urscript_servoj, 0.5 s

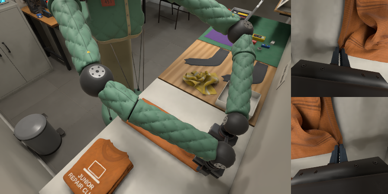R joints 75 0 -99 45 87 -78 -75, 939 109 817, -9 -5 -99, 85 51 -10, 4. L joints 67 38 -85 79 79 -79 -18, 861 238 816, -9 -6 -99, -85 -51 11, 6. Torso joints 773. Base. Camera 1057 -200 1586, -60 24 -77, 37 93 0
servoj([1.3146, -0.0023, -1.7289, 0.7797, 1.5198, -1.3698, -1.3023]) # right
rq_move(246) # right
servoj([1.1733, 0.6633, -1.4892, 1.3816, 1.3874, -1.3758, -0.3180]) # left
rq_move(241) # left
set_torso([0.773])
set_base([0.000, 0.000, 0.0000])

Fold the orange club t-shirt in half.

servoj([1.3118, -0.0014, -1.7307, 0.7818, 1.5182, -1.3693, -1.3001]) # right
rq_move(236) # right
servoj([1.1720, 0.6636, -1.4903, 1.3849, 1.3835, -1.3740, -0.3136]) # left
rq_move(229) # left
set_base([0.000, 0.000, -0.0004])
